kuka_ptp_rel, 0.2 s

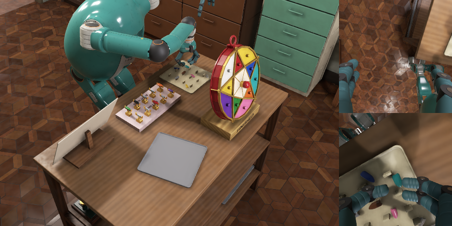R joints 120 25 -79 97 -89 85 -138, 404 105 25, 1 2 -100, 56 83 2, 20, tips 0 -19 130, 12 18 130, -12 18 130. L joints 114 115 -60 122 -62 103 -51, 362 379 211, 1 0 -100, 0 -100 0, 126, tips 0 75 145, 12 -74 147, -12 -74 147. Torso joints 364. Base. Camera 1063 -1255 1090, -35 64 -68, 87 50 2

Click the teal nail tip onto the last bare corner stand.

R: PTP_REL {A1 -0.17, A2 -0.86, A3 -0.03, A4 -1.28, A5 0.14, A6 0.38, A7 -11.06}
